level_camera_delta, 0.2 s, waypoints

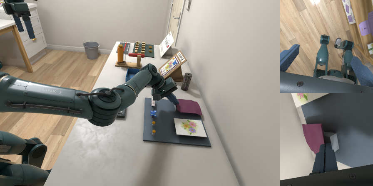R 208 474 580, 71 70 -3, -70 71 2, 0. L -493 243 730, 0 100 0, 76 0 -65, 110. Base. Camera 524, 4 60 80, 100 -7 0

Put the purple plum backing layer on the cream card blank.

R509484500501500501499 L500500500 B500500500
